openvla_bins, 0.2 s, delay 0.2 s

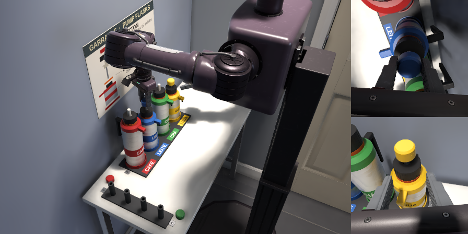R 41 -159 1501, -85 24 46, 21 -65 73, 50. L -127 -66 1326, 0 74 67, -66 -50 56, 35. Base. Camera 1111, 0 -74 -67

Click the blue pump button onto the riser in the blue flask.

128 128 128 128 128 128 115 128 130 131 128 128 128 0 128 128 128
